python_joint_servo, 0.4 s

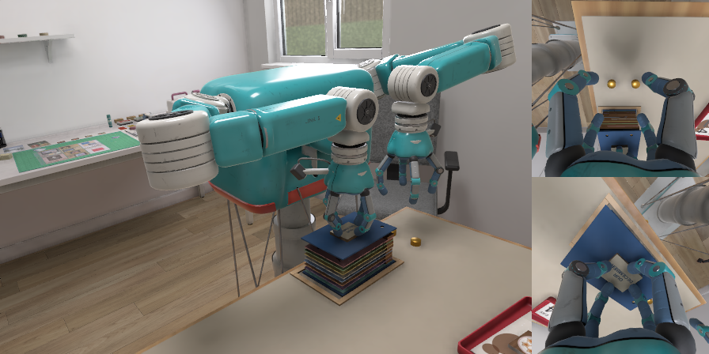R joints 85 57 -68 126 98 -91 -4, 351 -166 960, -1 -2 -100, -2 100 -1, 39, tips 0 -25 123, 22 0 122, 0 27 123, -22 0 122. L joints 104 33 -80 109 -77 82 142, 351 17 974, 1 0 -100, 70 71 1, 79, tips 0 46 124, 46 0 123, 0 -47 123, -47 0 123. Torso joints 402. Base. Camera 780 -653 1308, -76 55 -36, 61 79 -8
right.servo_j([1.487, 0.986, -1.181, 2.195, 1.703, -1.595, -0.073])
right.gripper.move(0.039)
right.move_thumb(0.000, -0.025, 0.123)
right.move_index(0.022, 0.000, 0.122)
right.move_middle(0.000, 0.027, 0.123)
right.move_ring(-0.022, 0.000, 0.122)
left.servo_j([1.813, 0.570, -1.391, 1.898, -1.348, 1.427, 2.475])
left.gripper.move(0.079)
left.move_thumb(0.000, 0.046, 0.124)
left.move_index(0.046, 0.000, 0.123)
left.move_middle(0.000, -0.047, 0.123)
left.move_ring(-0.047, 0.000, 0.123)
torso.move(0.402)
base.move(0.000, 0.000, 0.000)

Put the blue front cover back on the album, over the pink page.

right.servo_j([1.482, 0.988, -1.183, 2.190, 1.697, -1.593, -0.081])
right.gripper.move(0.024)
right.move_thumb(0.000, -0.015, 0.119)
right.move_index(0.011, 0.000, 0.117)
right.move_middle(0.000, 0.011, 0.116)
right.move_ring(-0.011, 0.000, 0.117)
left.gripper.move(0.080)
left.move_thumb(0.000, 0.046, 0.123)
left.move_index(0.046, 0.000, 0.124)
base.move(0.000, 0.000, -0.001)
